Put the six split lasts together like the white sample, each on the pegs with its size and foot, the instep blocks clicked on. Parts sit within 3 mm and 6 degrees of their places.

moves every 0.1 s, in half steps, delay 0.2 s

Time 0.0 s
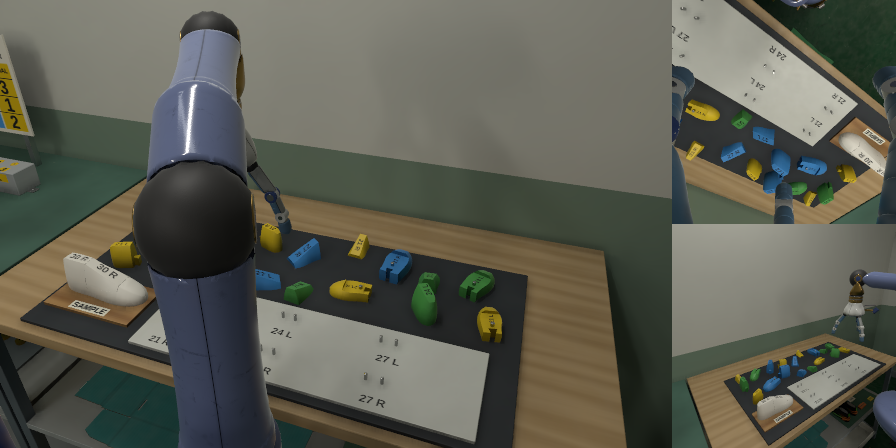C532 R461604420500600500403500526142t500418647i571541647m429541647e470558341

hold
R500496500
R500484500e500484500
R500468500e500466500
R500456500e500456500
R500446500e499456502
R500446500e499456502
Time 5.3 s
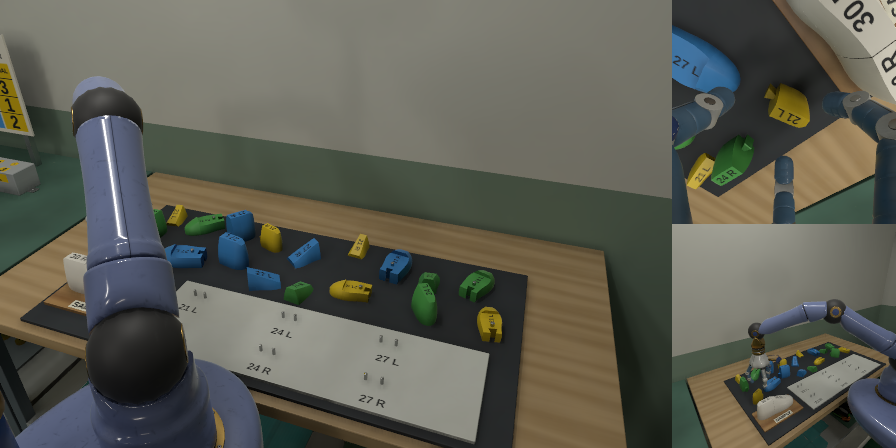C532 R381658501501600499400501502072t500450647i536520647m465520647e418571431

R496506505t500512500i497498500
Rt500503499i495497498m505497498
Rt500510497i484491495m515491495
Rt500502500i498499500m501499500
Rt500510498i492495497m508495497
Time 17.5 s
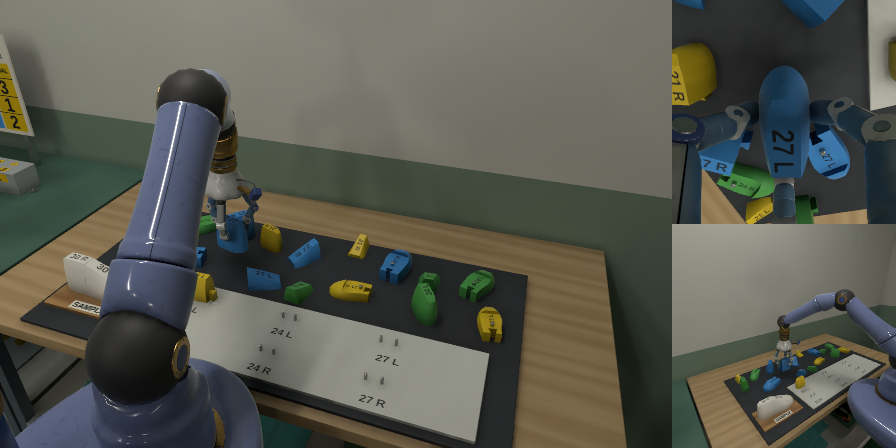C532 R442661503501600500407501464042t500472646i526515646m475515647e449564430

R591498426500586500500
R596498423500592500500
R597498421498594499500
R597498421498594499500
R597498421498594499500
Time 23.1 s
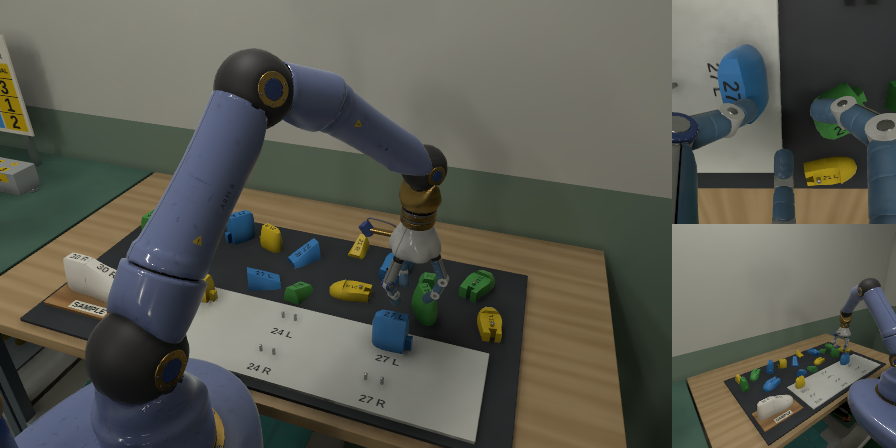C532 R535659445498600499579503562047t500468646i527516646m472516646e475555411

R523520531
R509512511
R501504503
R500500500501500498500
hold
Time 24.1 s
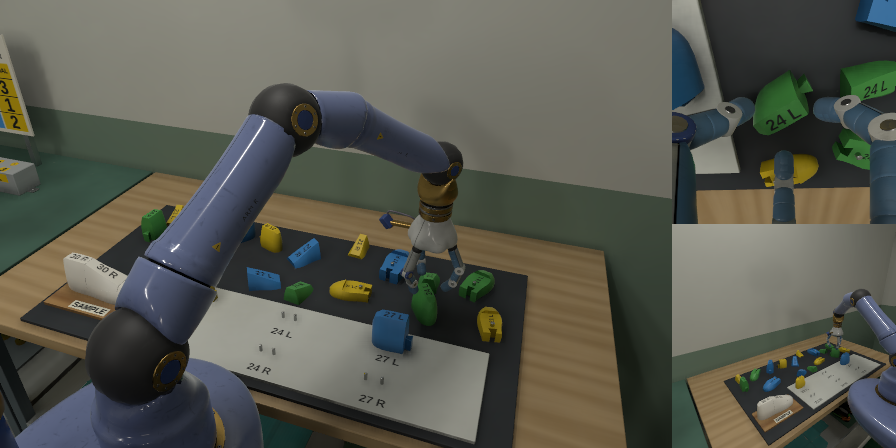C532 R544664457499600500579500561054t500465646i530518646m469518647e482566418

R503538499
R501522498500498500500i496498500m505497500
Rt500505500i496497500m505497500
Rm505497500
Rt500505500i496498500m505497500
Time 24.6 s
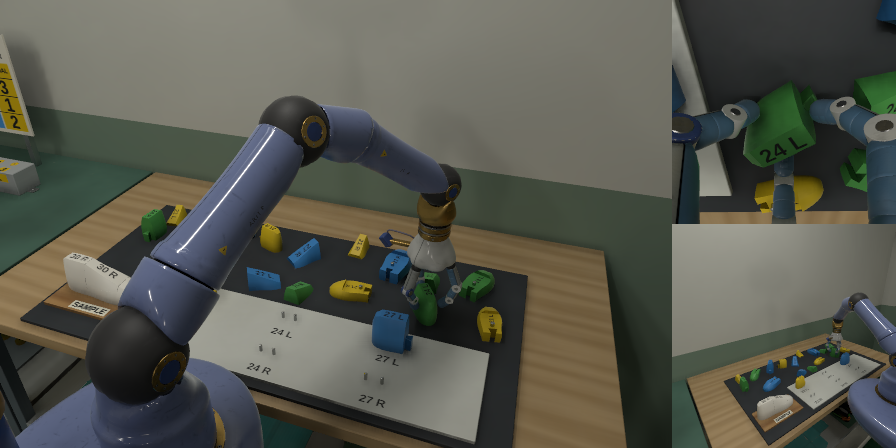C532 R544674457499600500578501562045t500470646i527516646m474515647e484571420

Rt500499500i496498500m501499500
Rt500503499i497498499m504498498
Rt500507497i493496497m508495496
R500500500i494496497
R500494500t500505498i496497498m506496498
R500486500
R500472500
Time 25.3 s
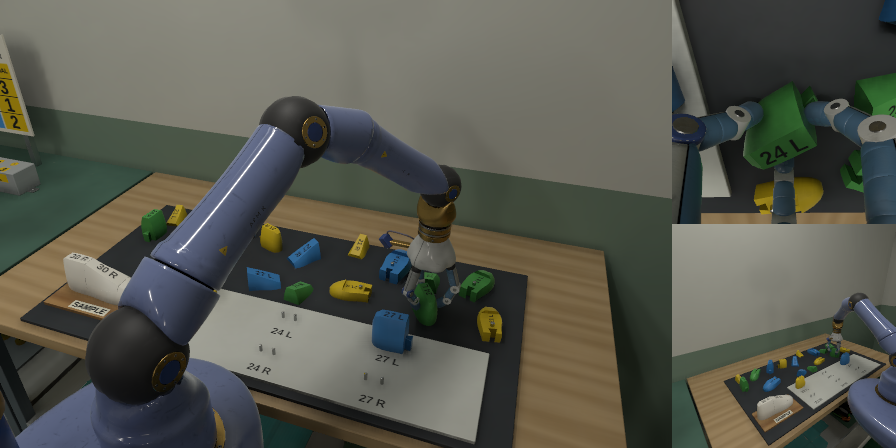C532 R544674457499600500578501562037t500473646i524514646m478513646e484571420

R500458500
R500456500
R500466500t500506498i494497498m507495497
R500480500t500507498i493496498
Ri493496497m508494496
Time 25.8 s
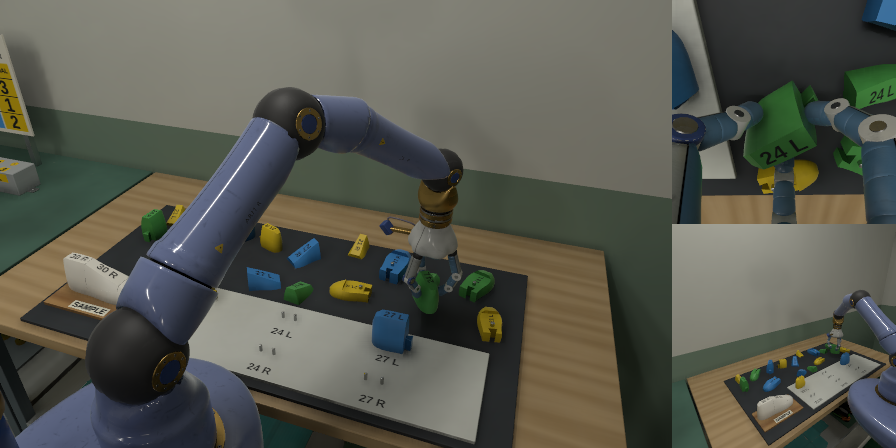C532 R544665457499600500578501562038t500472646i524513646m478513647e483567418

hold
hold
hold
hold
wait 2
R487498495500512500500
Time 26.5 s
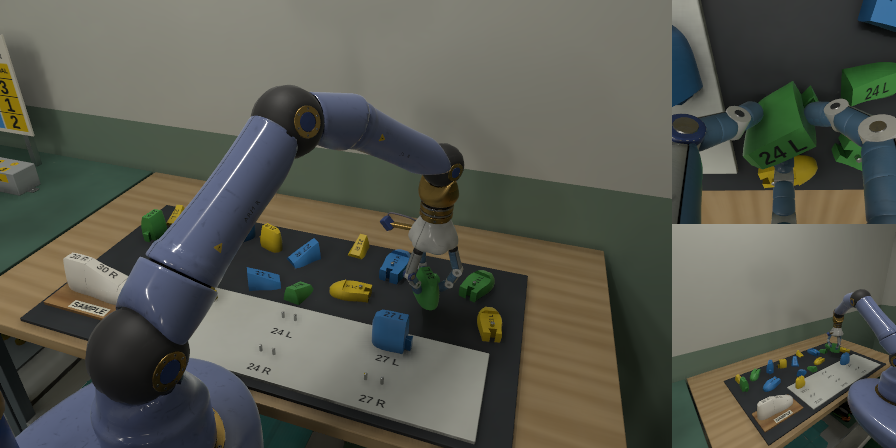C532 R544664457499600500578501562037t500473646i523513646m478513646e482566418

R470498494500526500500
R448498493500548500500e452474509
R427500490498568499500
R412498487498580499500
R404498484497588501500
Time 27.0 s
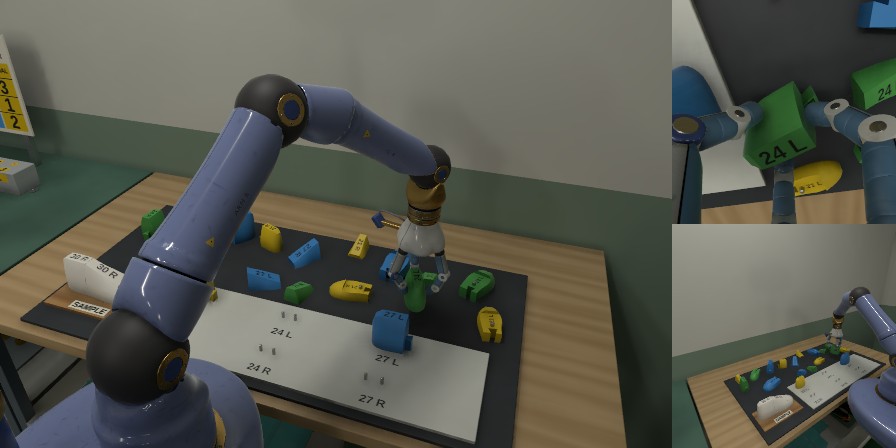C532 R536664456499600500591501540037t500473646i523513646m478513646e477563419

R402498483497590501500
R404498484497590501500
R404498484499590502500
R404498484499590504500
R404498484499590504500
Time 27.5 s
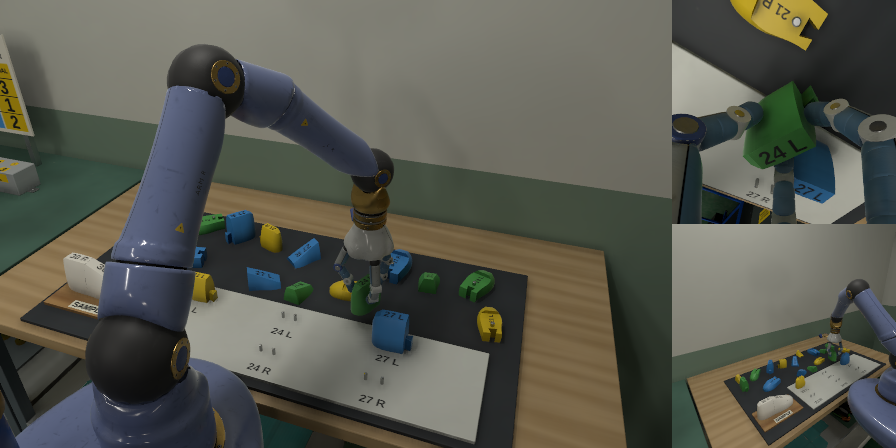C532 R511664452500600500593500462037t500473646i523513646m478513646e457554418

R406498485497588501500
R410500484497584501500i494496498m507494497
R418500487499578502500e432492483
R438500489499560502500
R460498493499538502500
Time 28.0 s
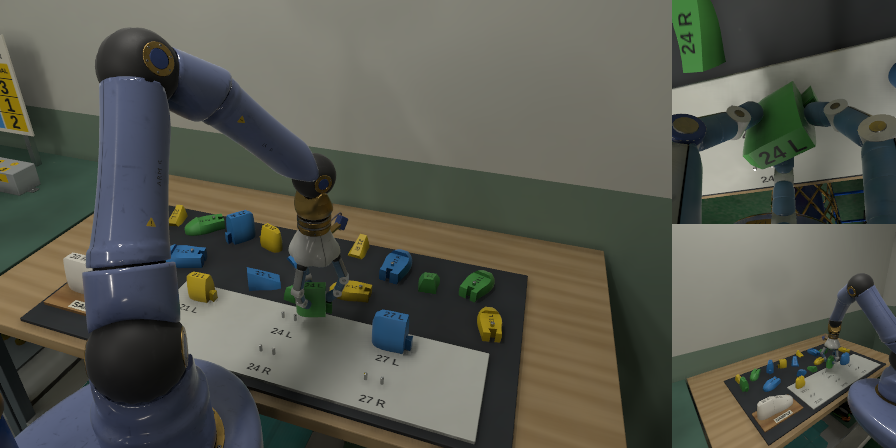C532 R487664448499600501538501407037t500472646i523513646m478513646e438548414

R482498498499518502500
hold
R500500500
hold
R500500500
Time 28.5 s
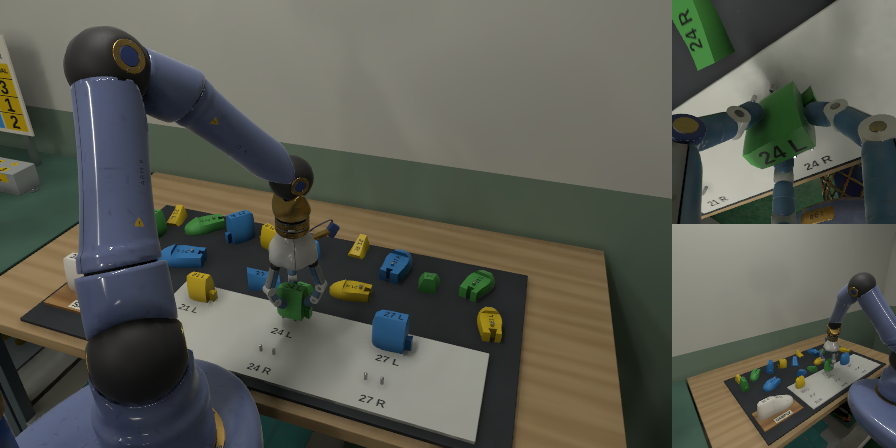C532 R480663447498600502514502401037t500472646i523513646m478513646e430547411

R498502506
R497504509
R495506515
R492508516
R492510516
R495508513501498498500
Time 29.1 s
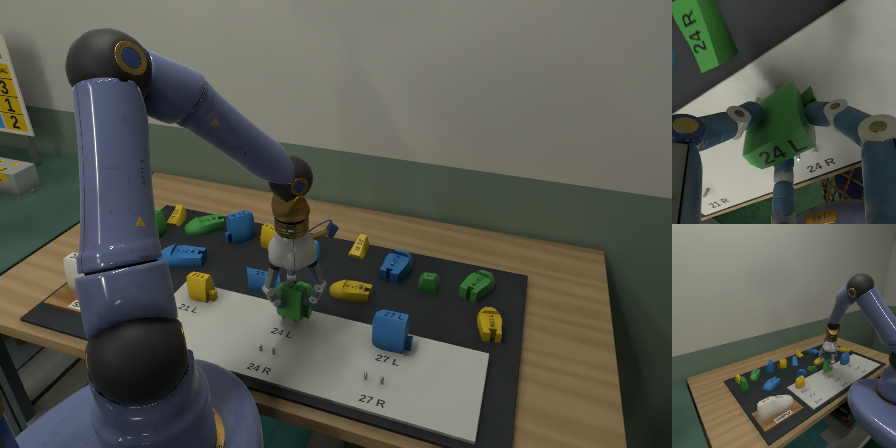C532 R479665449498600501514502401037t500472646i523513646m478513646e430548413

R497506508
R499506504
R499508502
R500512500
R501514498
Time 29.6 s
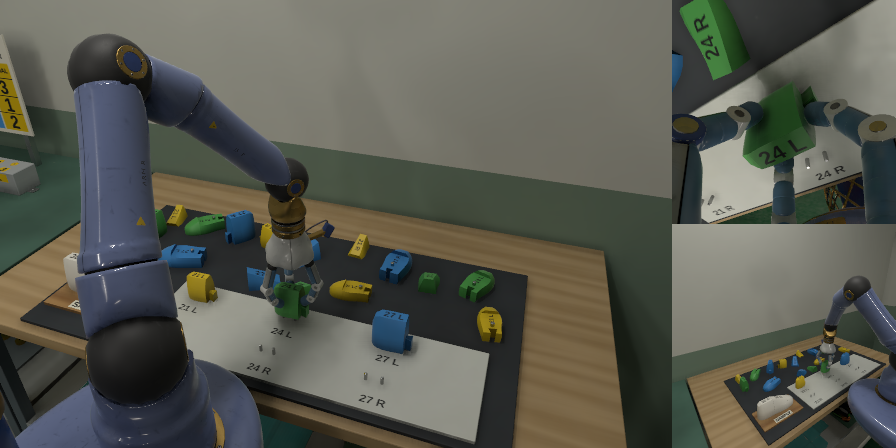C532 R478667452499600501515502401037t500472646i523513646m478513646e429550415

R501516498
R500516500
R500514500
hold
Rt500508497i495496498m506493497
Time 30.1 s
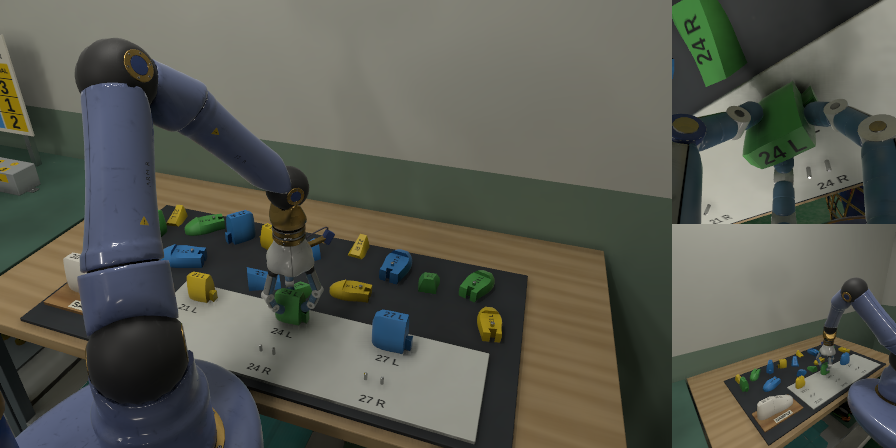C532 R478671452499600502515502401037t500472646i523513646m478513646e430551417

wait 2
R500502500t500504499i497498499m503497499
Rt500500501i499500500m501500500
R500500500t500499500i501501500m499501500
Rt500498500i502501500m499501500
Rt500498499i502501500m498501500
Rt500497500i503501500m497501500
Rt500497500i503502500m496502500
Rm496502500
Ri502502500m497502500
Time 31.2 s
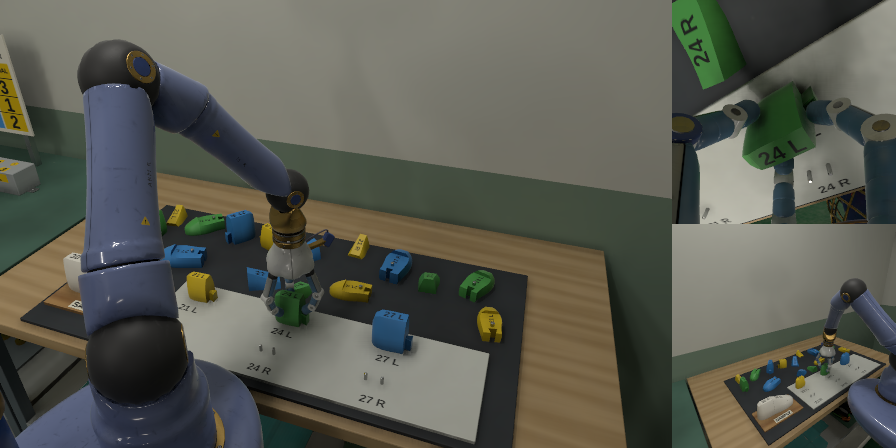C532 R478672452499600502515502401043t500469646i526514646m475514647e430552418

Rt500499500
R500492500i501501501
R500476500
R499456502
R498438506500496500500
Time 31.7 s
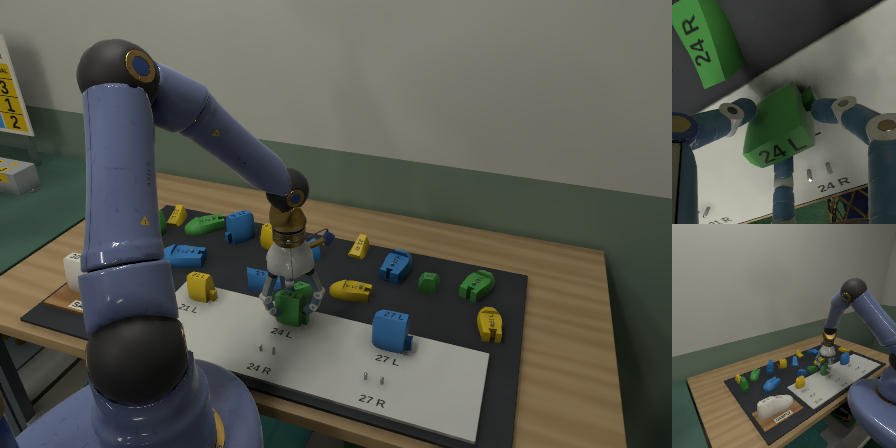C532 R478671452499600502515502401050t500467647i529517646m471516647e430552417

R488444523498482499500
R474466550498464499500
R461486582497442497500t500496500i503502500m497502500
R448496607498422495500
R442500620498412495500m497502500
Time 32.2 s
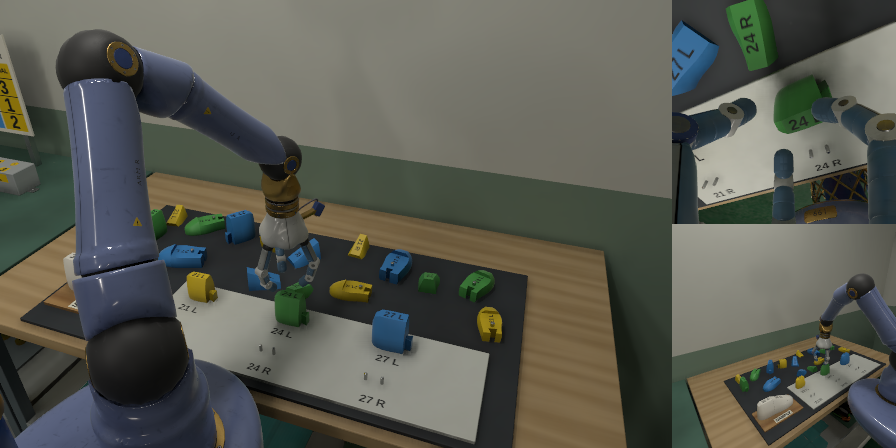C532 R474659459499600501533501406051t500466647i529517647m471516647e428548412

R438500625499408496500
R438500625501408496500
R438500625503408497500
R438500625503408497500
R440500625505408498500
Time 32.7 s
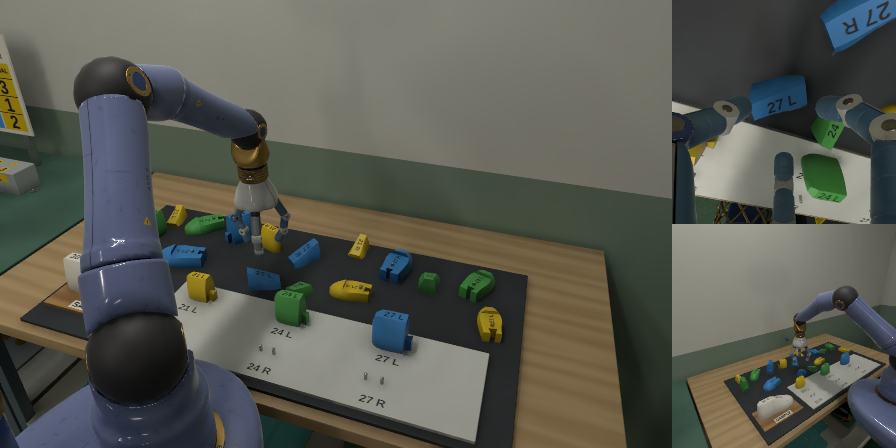C532 R459659491504600499591496459058t500463647i532519647m468518647e425558423

R441502622505410498500
R445502616507414498500
R454508598506428500500
R468518567506450500500
R483520538504472501500
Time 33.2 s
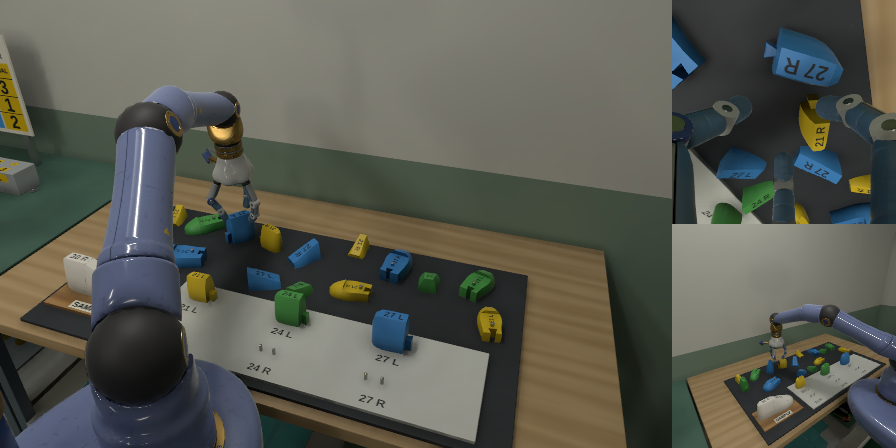C532 R444659522506600505593493536058t500463647i532519647m468519647e429578438

R492510516504488501500
hold
hold
R502510501
R501522503
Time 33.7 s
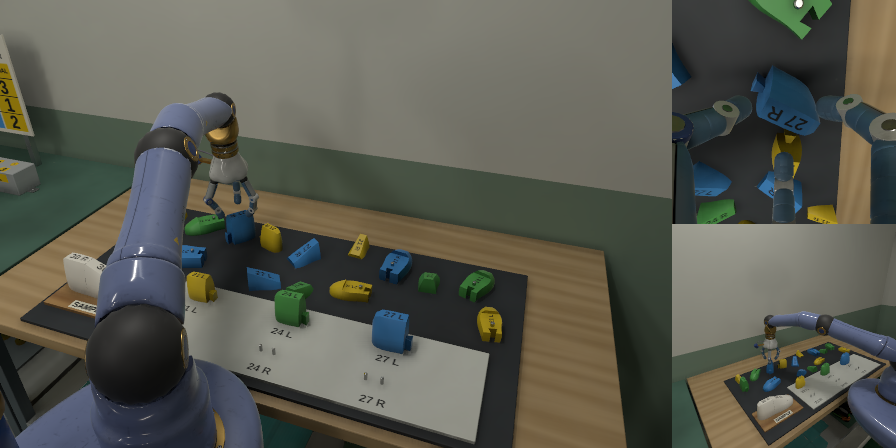C532 R440662529504600508585492553058t500463647i532519647m468519647e432590443

R503536503500498500500
R503546503499498502500t500503500i497498500m503499500
R503540503499498502500t500505500i495497500m505497500
R501528503t500505500
R499514502t500505500i495497500m504497500
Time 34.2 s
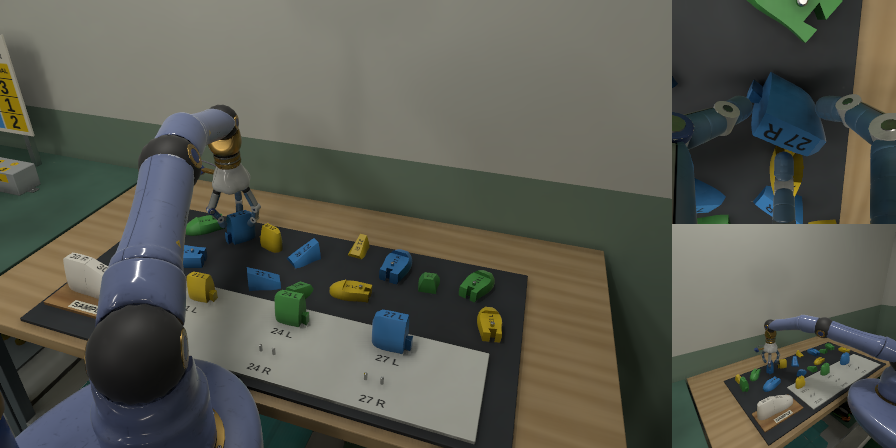C532 R441670530503600508584493554056t500464647i531518647m469518647e433594444

Rt500505500i495497500m505497500
Rt500505500i495497500
Rt500500499i495497500m501500500
Rt500502499i498499499m503499499
Rt500506498i494496497m507496497
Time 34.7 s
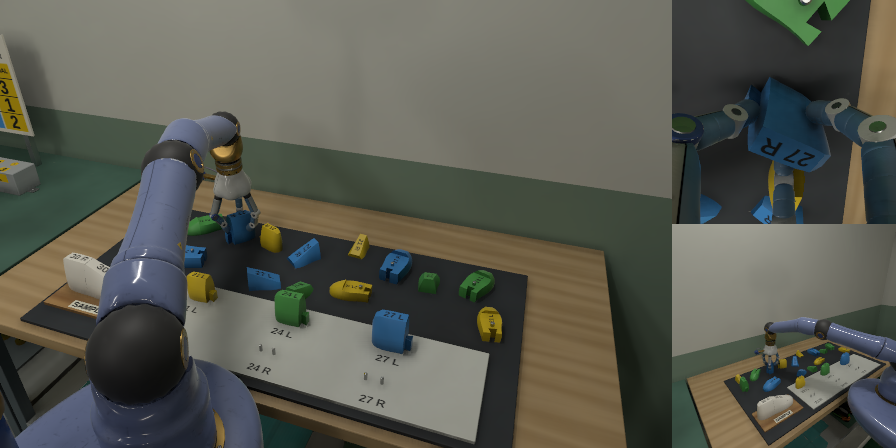C532 R441673530503600508584493554043t500470647i524514647m473515647e433596445

Rt500509498i491495496m511494496
R500498500
R500490500
R501480498m509494497
R501464498
R500448500
R500440500
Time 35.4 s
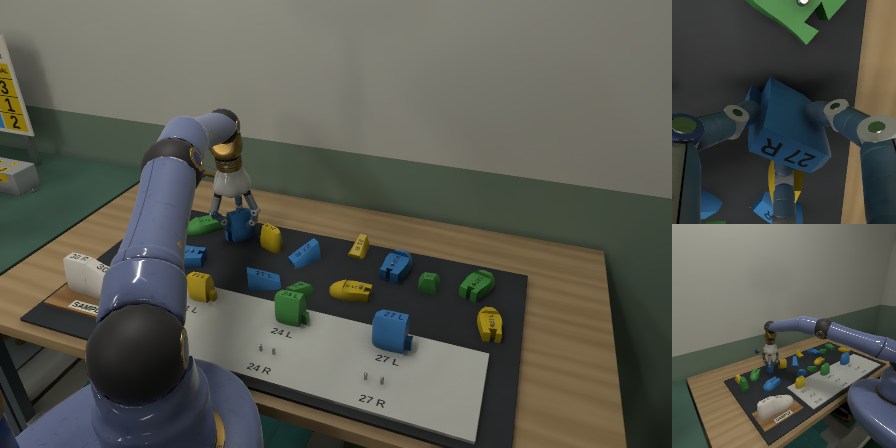C532 R441670530503600508584493554041t500471647i523514647m474515647e433595445

R501444498
R500456500
R500472500
R500488500
hold
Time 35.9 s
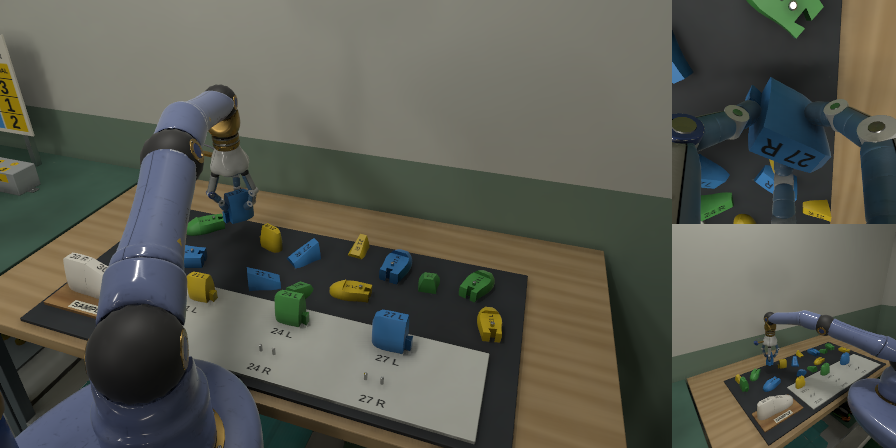C532 R441657530503600508584493554041t500471647i523514647m474515647e434591444

hold
hold
R510484484500492500500
R522472465500480500500e484424471
R543474437502466501500
R560486413500452500500
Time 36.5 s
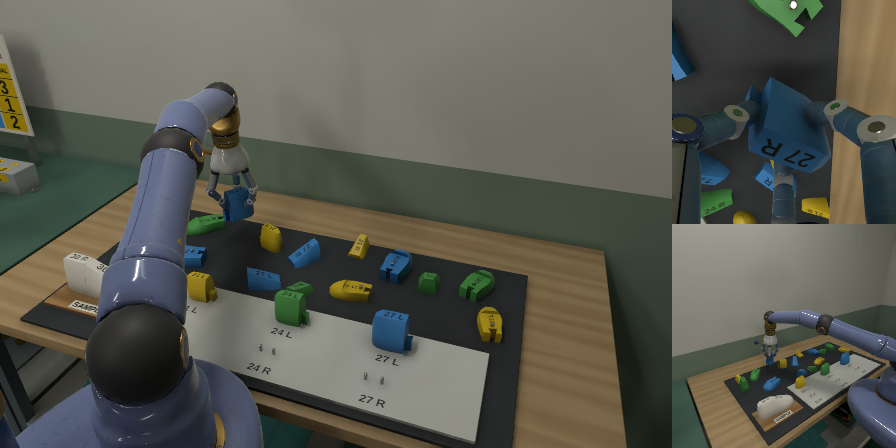C532 R441656529503600508583493556041t500471647i523514647m474515647e434589443

R571492391498442499500
R576496384499436497500
R576498382499436497500
R578498383498436499500
R578498383498436499500
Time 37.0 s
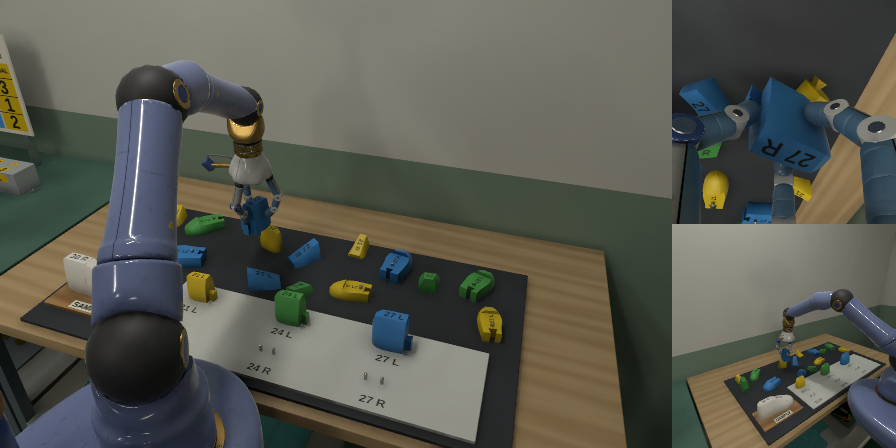C532 R457653506499600510551492586041t500471647i523514647m474515647e437560427

R578498385496436499500
R578498385496436499500
R580498386498436499500
R580498384498436499500
R580498384496436499500
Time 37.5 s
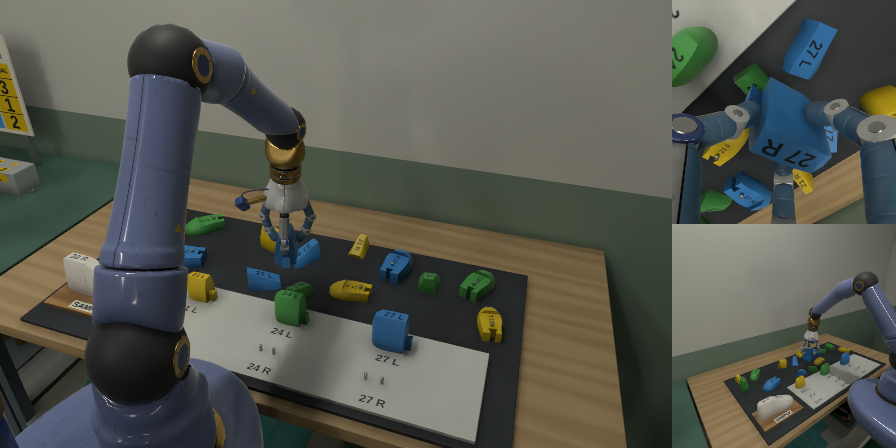C532 R476652476495600508495492600041t500471647i523514647m474514647e450545409

R577500387496436499500
R580500386498436499500
R580500384498436499500
R577502387499436497500i490496497m510497497
R575522393499440497500
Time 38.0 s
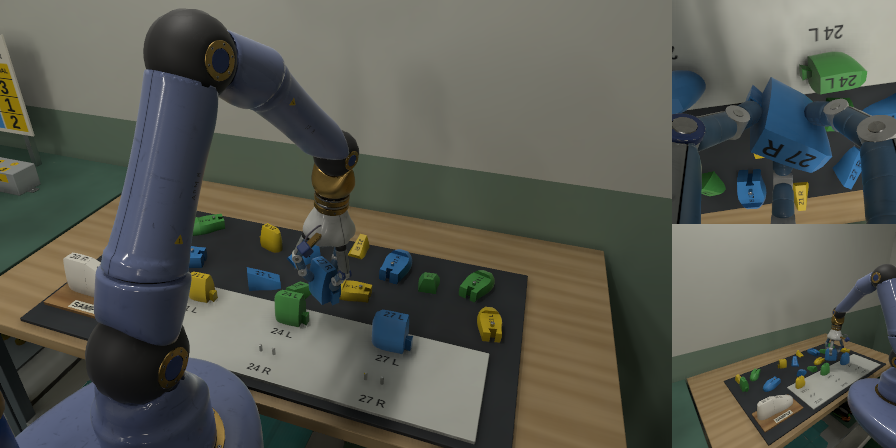C532 R496653445492600504441492580040t500472646i523514647m474513646e460539394

R568540401498446499500
R553546425498458499500
R533538452498472499500
R517522476
R504506493499496497500
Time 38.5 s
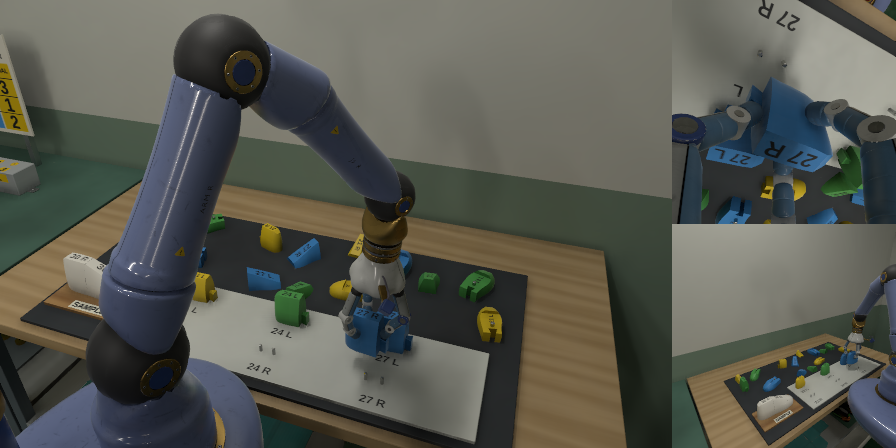C532 R514659419491600500409492541039t500472646i524514647m475514646e470540388

hold
Rt500505498i490495496m510498497
R501500498
R502502494
R504504489501502503500
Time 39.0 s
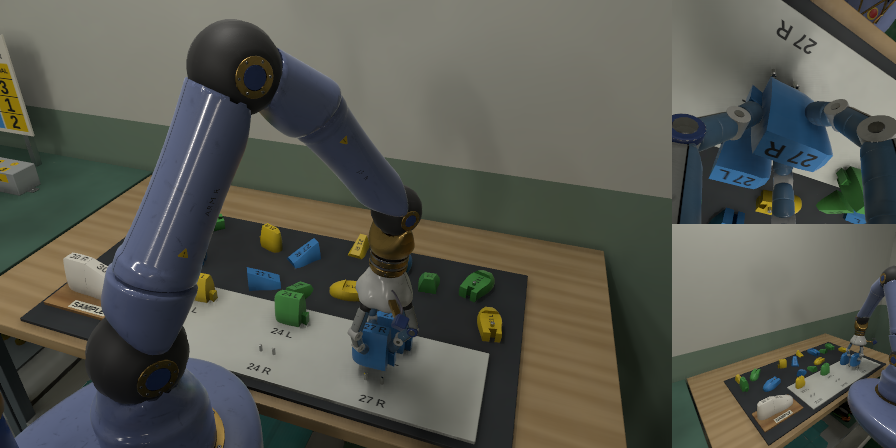C532 R516662416492600499407493536039t500473646i524514647m475514646e472541388

R504506482503502503500
R505508479503502503500
R505508480504502501500
R505506485502502501500
R504506489502502501500
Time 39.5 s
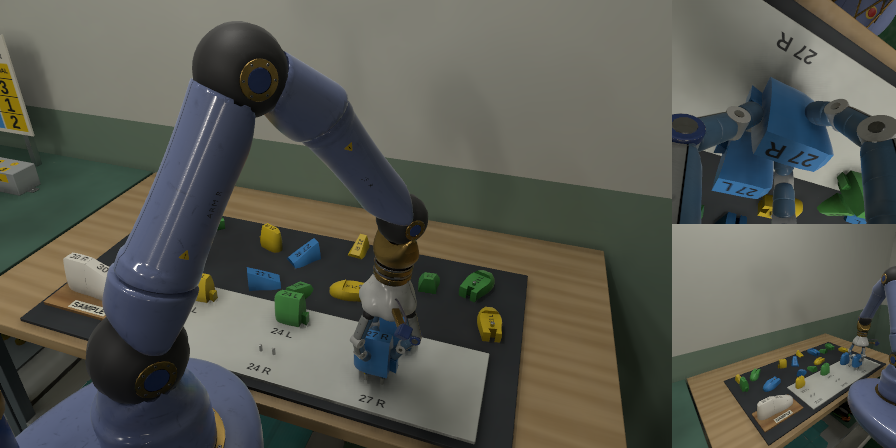C532 R516664413491600501407491537039t500473646i524514647m475514646e474541386

R502506494
R501508498e501506509
R500510500
R499514502
R500516500t500504499i490496496m511498497
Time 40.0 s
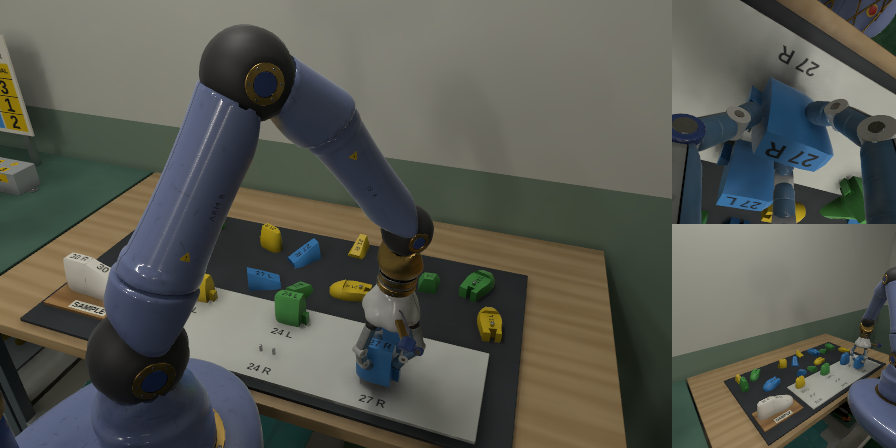C532 R517666410490599502408490538039t500473646i524514647m475514646e475542386

R500516500
R500512500
R500508500
hold
hold
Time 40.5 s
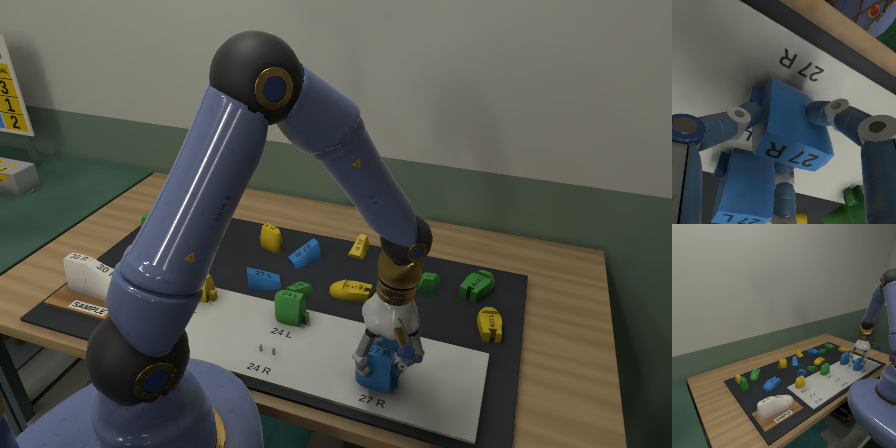C532 R517670411490599502408490538039t500473646i524514647m476515647e478544388

Rt500502499i491497497m507498498
Rt500501500i497499499m503499499
Rt500499500i501500500m499500500
Rt500499500i501501500m499501500
Rt500498500i501501500m498501500
Rt500497500i502502500m498502500
Rt500494500i505503500m495503500
Ri505503500
Rt500496500
Ri501501500
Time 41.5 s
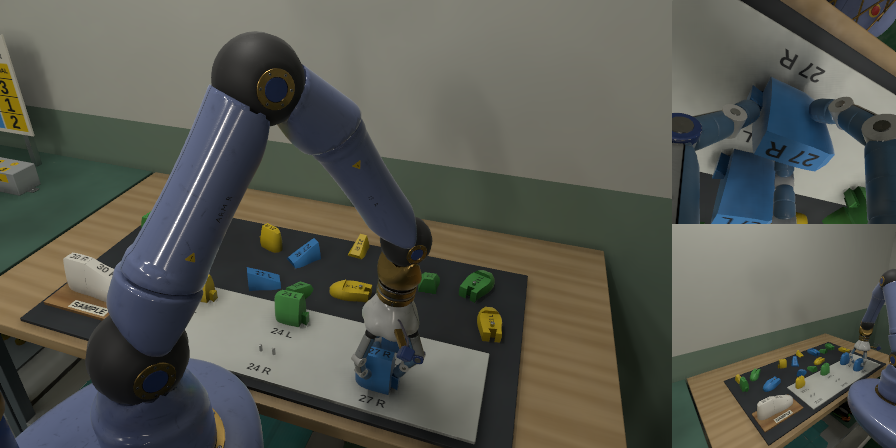C532 R517671411490599502408490538048t500468646i528516647m472516647e478544388

R501498498
R501484498
R500466500
R499446504
R500438513
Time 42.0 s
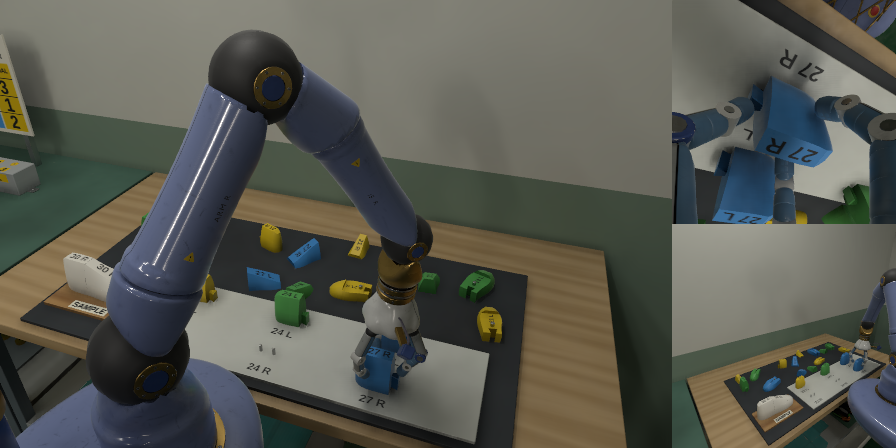C532 R517668410490599502408490538055t500465646i531518647m469518647e477543388

R507452541
R513476574498500499500t500497500i502501500m498501500
R517492605499502497500t500492500i507504500m493504500
R520498627499502496500t500486500i512507500m488507500
R521500636499502496500t500487500i512506500m488506500
